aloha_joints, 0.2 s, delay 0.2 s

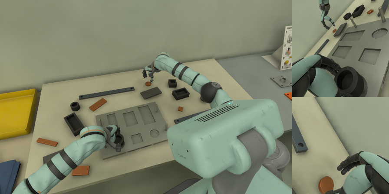R joints 93 36 -60 39 89 -67 32, 769 -193 908, 0 0 -100, 99 17 0, 47, tips 13 9 105, 18 69 105, 4 70 105. L joints 66 70 -46 130 88 -74 63, 465 129 913, -5 -11 -99, -82 57 -3, 48, tips 13 -9 104, 17 -72 105, 4 -69 105. Torso joints 171. Base. Camera 76 205 1583, 60 -34 -72, -46 -89 3
[1.148, 1.229, -0.807, 2.261, 1.543, -1.295, 1.099, 0.60, 0.013, -0.009, 0.104, 0.017, -0.072, 0.105, 0.004, -0.069, 0.105, 1.616, 0.630, -1.048, 0.678, 1.559, -1.172, 0.551, 0.59, 0.013, 0.009, 0.105, 0.018, 0.069, 0.105, 0.004, 0.070, 0.105, 0.171, 0.000, 0.000, 0.000]

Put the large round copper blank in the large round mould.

[1.128, 1.228, -0.802, 2.253, 1.536, -1.270, 1.080, 0.42, 0.014, -0.022, 0.103, 0.017, -0.063, 0.105, 0.003, -0.065, 0.105, 1.609, 0.620, -1.044, 0.661, 1.559, -1.160, 0.526, 0.59, 0.013, 0.009, 0.105, 0.018, 0.069, 0.105, 0.004, 0.069, 0.105, 0.171, 0.000, 0.000, 0.000]
